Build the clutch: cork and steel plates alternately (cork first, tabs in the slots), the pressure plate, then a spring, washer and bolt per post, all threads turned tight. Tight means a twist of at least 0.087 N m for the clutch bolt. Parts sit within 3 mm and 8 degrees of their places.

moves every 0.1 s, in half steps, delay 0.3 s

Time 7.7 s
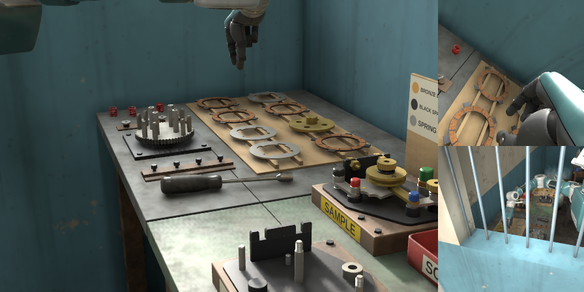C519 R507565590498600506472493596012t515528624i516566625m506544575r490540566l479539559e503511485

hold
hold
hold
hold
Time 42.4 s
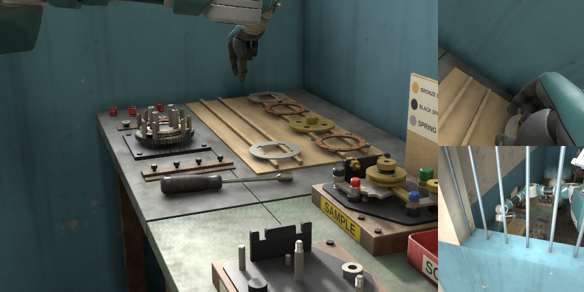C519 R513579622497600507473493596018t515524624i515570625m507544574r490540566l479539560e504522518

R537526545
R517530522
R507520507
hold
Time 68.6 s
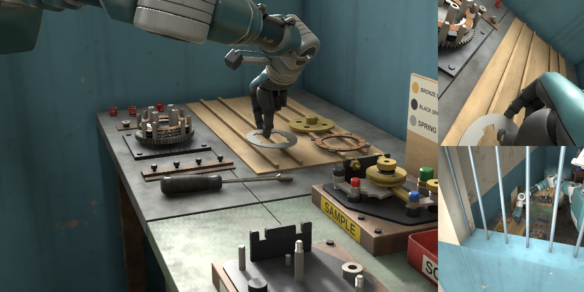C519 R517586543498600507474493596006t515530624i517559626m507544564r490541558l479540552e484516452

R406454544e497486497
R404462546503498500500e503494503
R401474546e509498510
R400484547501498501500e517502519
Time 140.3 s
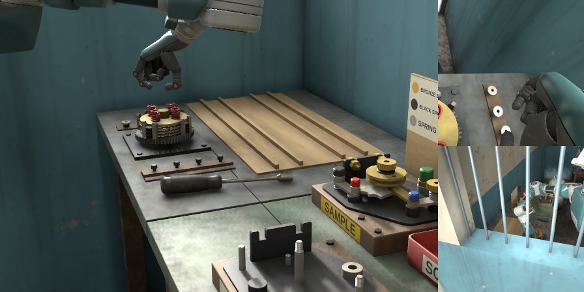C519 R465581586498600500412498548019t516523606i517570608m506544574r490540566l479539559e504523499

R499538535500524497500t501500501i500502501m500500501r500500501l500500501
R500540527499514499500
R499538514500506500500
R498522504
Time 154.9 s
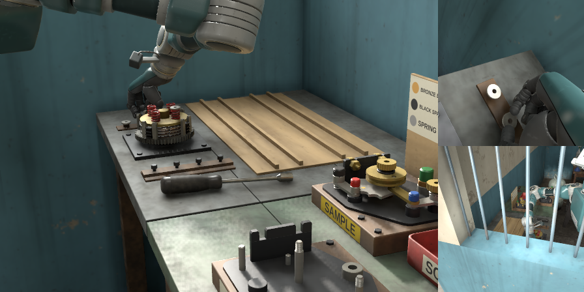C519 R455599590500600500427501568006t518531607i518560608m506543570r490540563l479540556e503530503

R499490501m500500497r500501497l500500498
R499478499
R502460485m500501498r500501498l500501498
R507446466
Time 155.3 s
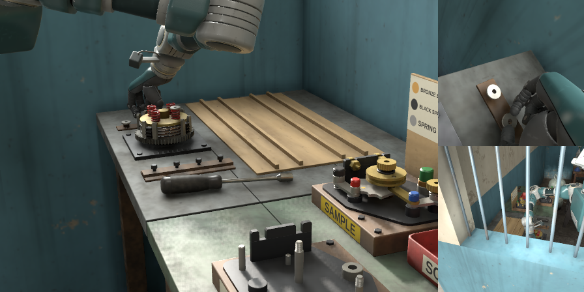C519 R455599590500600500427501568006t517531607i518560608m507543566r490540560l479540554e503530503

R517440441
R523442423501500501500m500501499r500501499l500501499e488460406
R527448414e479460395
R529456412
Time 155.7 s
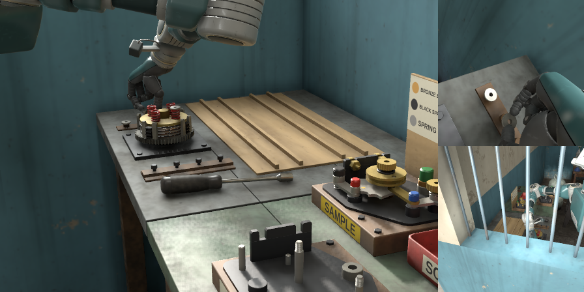C519 R457590585501600500427501568007t517531607i518560608m506544564r490541557l478541552e503524493

R529470412t500504497r500502499
R529482415
R522494432
R514500453
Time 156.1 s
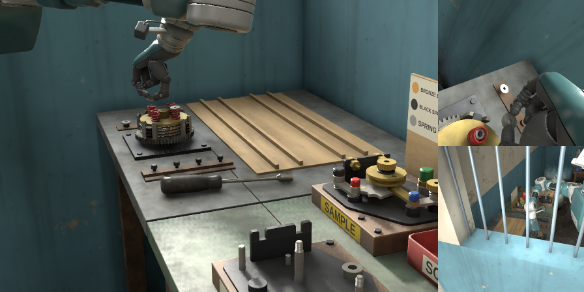C519 R463579566500600501427499568007t517531607i518560608m506545563r490542556l478542551e497517471

R507502478
R500500494
hold
hold
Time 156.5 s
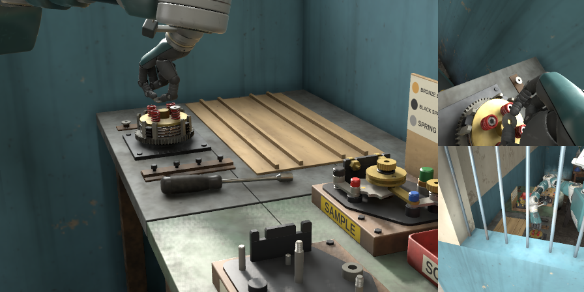C519 R468578553500600501427499568007t517531607i518560608m506545563r490543556l478542551e490516459

R490504498490500495500
R485508495481500490500
R485510495479500489500
R486510496484500491500
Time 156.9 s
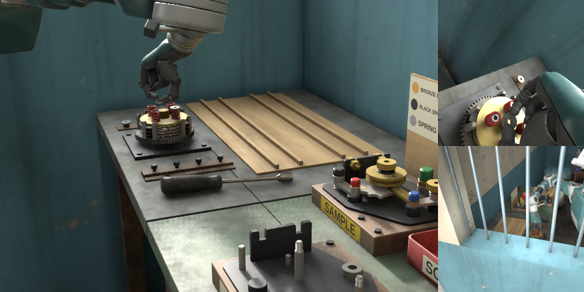C519 R468578553500600500427500568007t517531607i518560608m506545563r490543556l478542551e491516460

R489508497490500495500
R493508498
R496508501e501496501
R496506501
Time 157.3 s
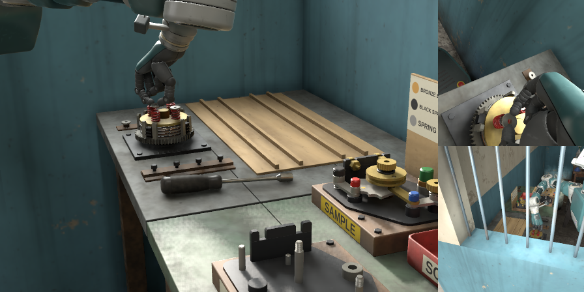C519 R466580551507599486427514567007t517531607i518560608m506545563r490543556l478542551e494516465

R499504501
R497502500
hold
hold
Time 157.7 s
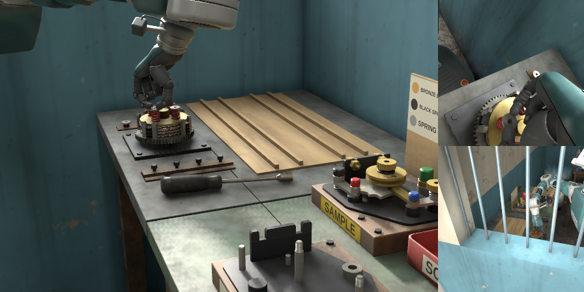C519 R465582551507599486427515567007t517531607i518560608m506545563r490543556l478542551e494515466

Rt501503498i501497499
Rt500501499i500499499
Rt500499500i500501500
Rt500498500
Rt500497500i500502500
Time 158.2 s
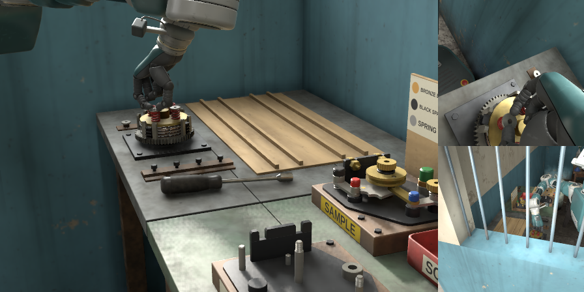C519 R465582551507599486427515567007t517531607i518560608m506545563r490543556l478542551e494515466

Rt500497500i500503500m500500501
Rt499494500i499508500m500499505r500499502l500500503
Rt500496500m500500506r500498506l501498505
Rt500498499m500500506r500498504l501497506
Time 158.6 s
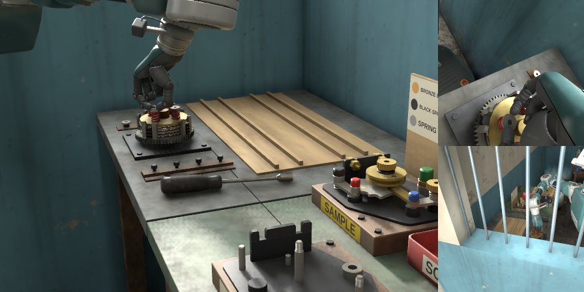C519 R465582551507599486427515567011t517528607i518563608m506545563r490543556l478542551e494515466

Rm500500506r500498506l500499503
Rm500499505r500499505l500500502
Rl500500502
hold
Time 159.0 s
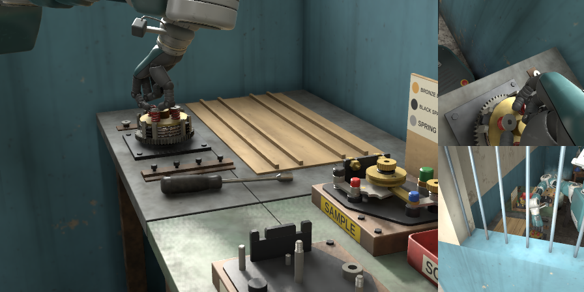C519 R465582551507599486427515567018t517524607i517569608m506544571r490541561l478540556e494515466

Rr500500501
Rl501500501
R497496503
R495482507
R489468515l500499501
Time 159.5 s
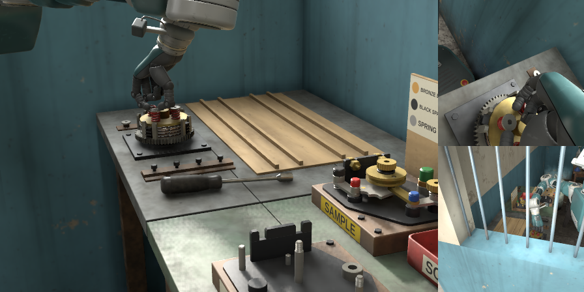C519 R465582551507599486427515567017t517524606i517569608m506544574r490540566l478540559e494515466

R474476542503500500500
R461492570507500502500
R454506584510500505500
R451512587511502506500e528518582
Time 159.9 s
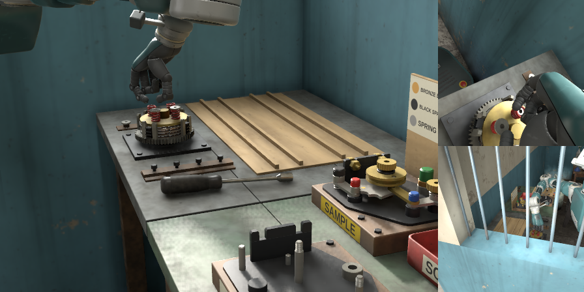C519 R463578555507599487427514567017t517524606i517569608m506544574r490540566l479539560e496515470

R450522585514502506500
R452532581512500505500
R456542571510500505500
R464548565508500503500
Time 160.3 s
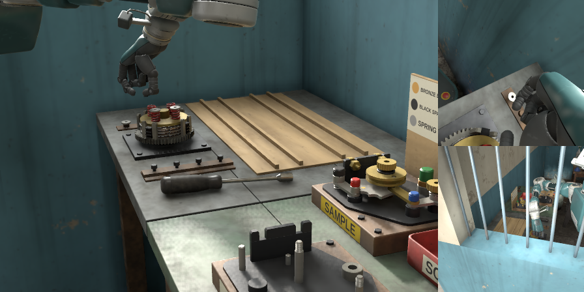C519 R453580574503600494427506568017t517524606i517569608m506544574r490540566l479539560e503519488

R476546543
R486536520
R494520505
R496508501
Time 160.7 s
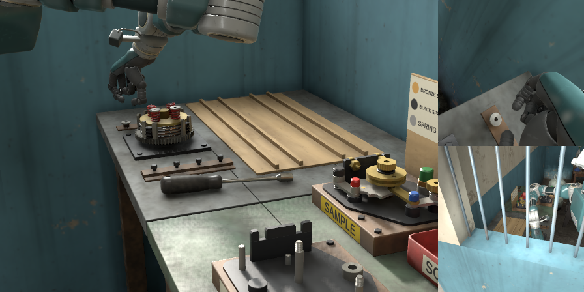C519 R446590587500600499427501568017t517524606i517569608m506544574r490540566l479539560e504528502

hold
hold
R495516497
R491532492e497512494
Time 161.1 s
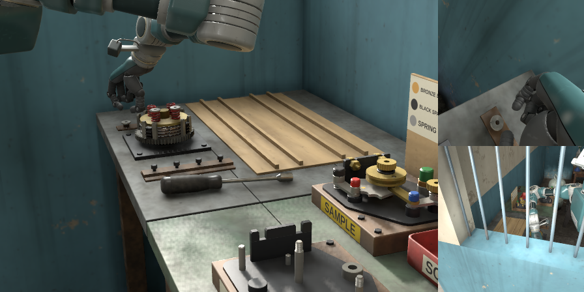C519 R445593588500600500427500568017t517524606i517569608m506544574r490540566l479539560e503530503

R493534493e496512496
R496524498
R497512500
hold
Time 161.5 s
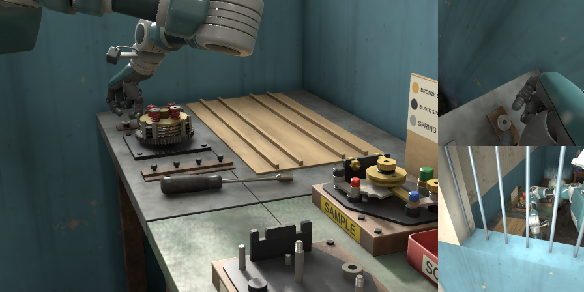C519 R445598587500600500427500568017t517524606i517569608m506544574r490540566l479539560e503532503

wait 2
Rt500505500i500495500
hold
Ri501495500
Ri501495500
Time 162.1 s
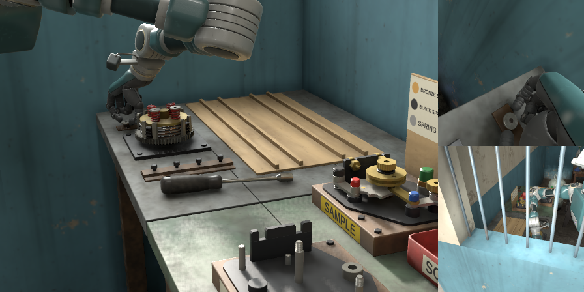C519 R444599587500600500427500568017t517524606i517569608m506544574r490540566l479539560e502533503

Rt500501500i501495500
Rt500502500i500495500
Ri500499500
Rt500501499i500498499l500500499
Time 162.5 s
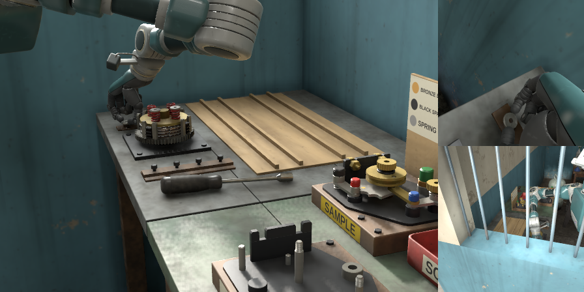C519 R444599587500600500427500568009t517529607i518563608m506544574r490540566l479539560e502533503

Rt501504497i501496497m500500497r500500497l501500498
Rl501500497
Rt501505498i501494498m500500497r500500497
Rt500504498m500500497r500500497l501500497
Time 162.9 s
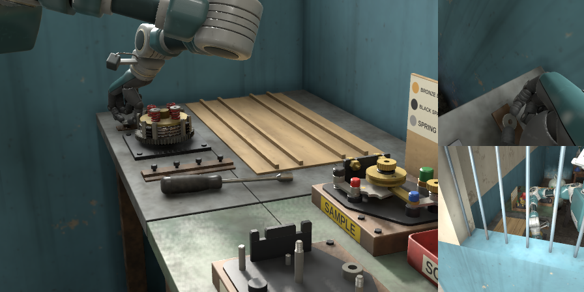C519 R445599587500600500427500568008t517530607i518561608m506544574r490540566l479539559e502533503

Rm500500497
Rm500500497r500500497l500500498
Rm500500497r500500497l500500498
R499496501
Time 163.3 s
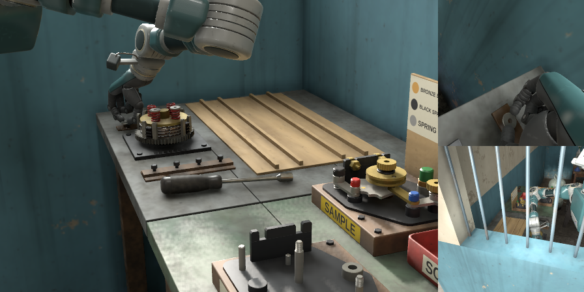C519 R444599587500600500427500568007t518530607i518561608m507544570r491540562l480539556e502533503

R499488501m500500497r499501498l500501498
R500474497
R505456490
R517444477i501493497m500501498r500501499l500501499
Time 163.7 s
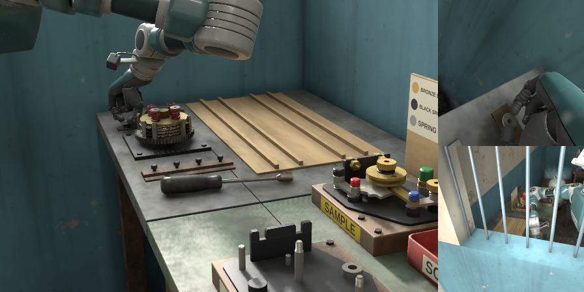C519 R445598587500600500427500568007t518531607i518561609m507544566r491540559l479539554e502532503

R530436462
R542440448
R549448440r500501499l500501499
R552460438
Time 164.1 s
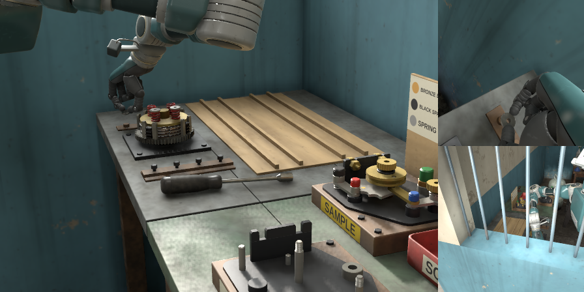C519 R448589583500600500427500568007t518531607i518561609m507544564r490541557l478540552e503525495

R553476439e475472415
R545490449i501493496r499501499
R533498462
R520500477
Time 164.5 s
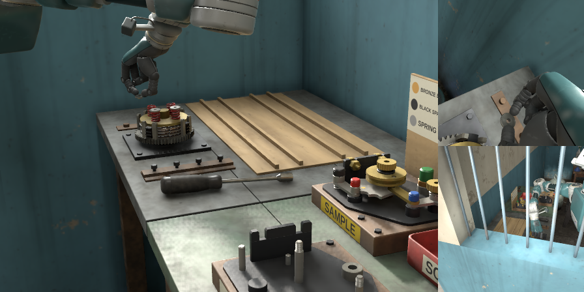C519 R459578570500600500427500568007t518531607i518561609m507545563r490542556l478541551e499518477

hold
hold
R496500501
hold
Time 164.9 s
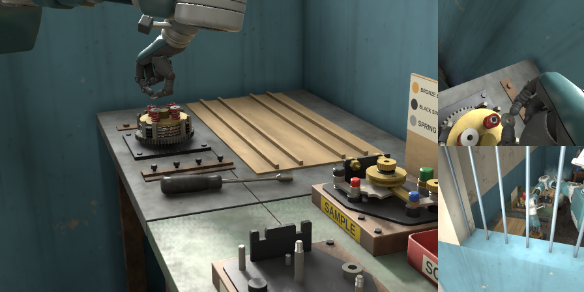C519 R465578563500600500427500568007t518531607i518561609m507545563r489543556l478542551e496517470

hold
R492504497503500503500
R488508495507500507500
R488510492507500507500
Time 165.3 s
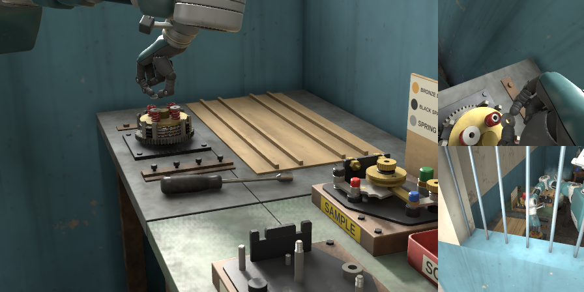C519 R465578563500600500427500568007t518531607i518561609m507545563r489543556l478542551e496517470

R489510494505500506500
R490510498
R494510500
R497508500
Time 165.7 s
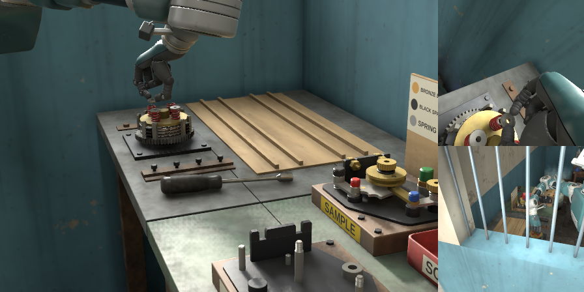C519 R463580561495600504427494568007t518531607i518561609m507545563r489543556l478542551e494519466

R497506500
Rt499503498
hold
hold
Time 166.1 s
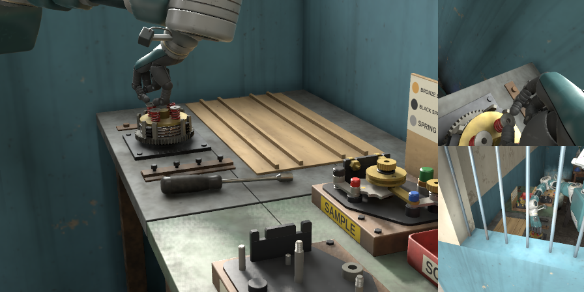C519 R463582561495600505427493568007t518531607i518561609m507545563r489543556l478542551e494519466

Rt500502499i501496498
Rt501500500i500499500
Rt500499500i500501500
Rt500498500i500502500
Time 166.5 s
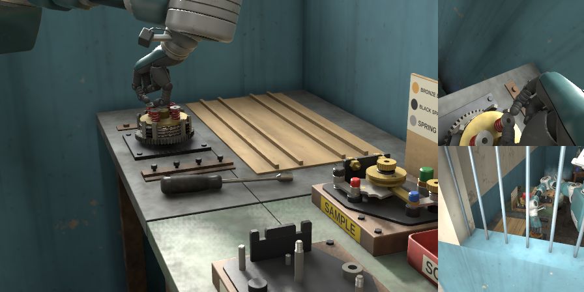C519 R463582561495600504427493568007t518531607i518561609m507545563r489543556l478542551e494520466

Rt500497500i500503500
Rt499493499i499508499m500499505r500498503l500499501
Rt499495499m500499506r500498506l501498505
Rm500500506r500499505l500499504
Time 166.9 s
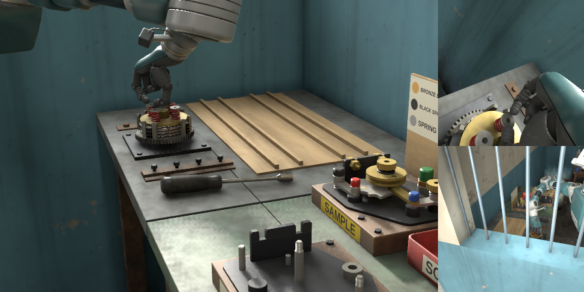C519 R463582561495600504427493568010t518529607i518563609m507545563r489543556l478542551e494520466

Rm500500506r500500503
Rm500500505r500500502l501498503
Rl501498503
Rm500500502r500500502l501499503
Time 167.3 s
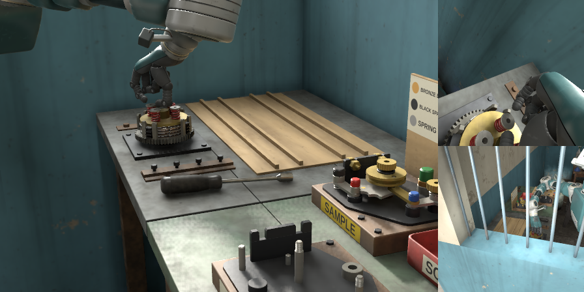C519 R463582561495600504427493568018t517524606i517570608m507544570r490541561l478540555e494520466

Rr500500502
Rr500500502
Rr500500502l500501501
R498490504
R500474508
R506472527
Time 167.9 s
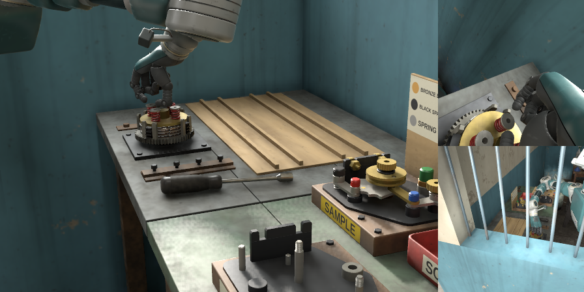C519 R463582561495600504427493568018t517524606i517570608m507544574r490541565l479539559e494520466

R517484558500500497500
R527498581497500497500e537500580
R530506591496500496500
R528516591496500496500
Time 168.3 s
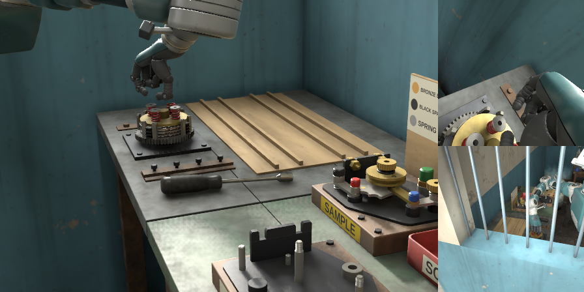C519 R464578565495600505427493568018t517524606i517570608m507544574r490541566l478539559e497519472

R526526586497500494500
R524538578497502494500
R522546569
R516548550499500499500
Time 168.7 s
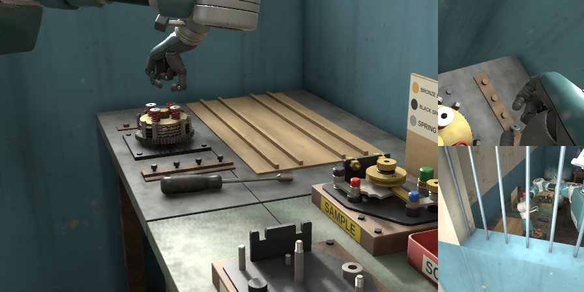C519 R471580584497600502427497568018t517524606i517570608m507544574r490541566l478539559e504521492

R508542527e498518531
R501528510
hold
R497502500
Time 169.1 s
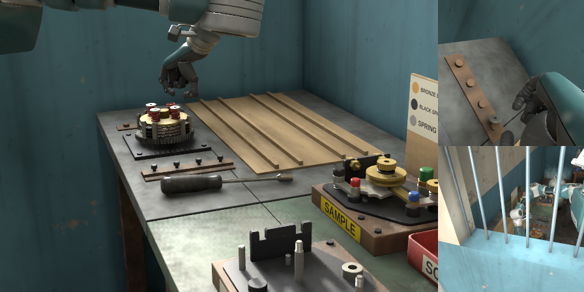C519 R476590597499600500427500568018t517524606i517570608m507544574r490541566l478539559e504526504

hold
hold
R497502500500506494500
R494502500502512490500
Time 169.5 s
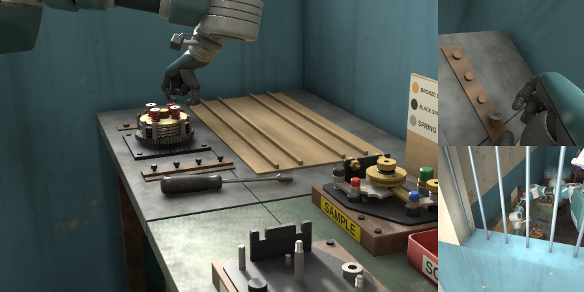C519 R476592598499600500427499568018t517524606i517570608m507544574r490541566l478539559e504526505

R493502498506520486500
R493502498508524482500
R490504498508526482500
R492504500508528482500
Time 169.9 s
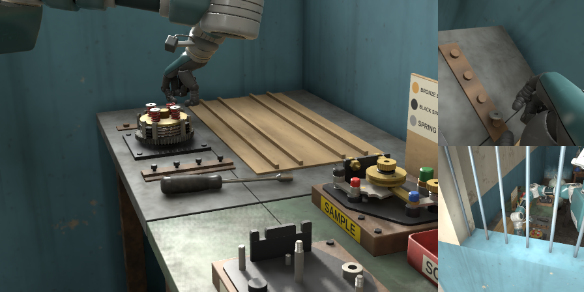C519 R476593598506600502433503574018t517524606i517570608m507544574r490541566l478539559e504525503

R492502500508530482500
R492502500508528482500
R492504500508528479500
R493504501508530479500
